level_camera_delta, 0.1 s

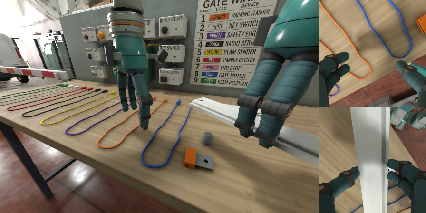R 154 90 138, 0 100 1, -86 1 -50, 42, tips 0 -28 145, 12 31 146, -12 31 146. L -55 117 233, 0 100 -1, 50 -1 -86, 78, tips 0 48 145, 12 -47 147, -12 -47 147. Base. Head 0 24. Camera 1056, 0 40 91, 100 0 0

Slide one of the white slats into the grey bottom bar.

R498500501500500500485t500526490i500478494m500479494 L498500501500500500501t500500500i500500500m500500500 B496497490 E499500
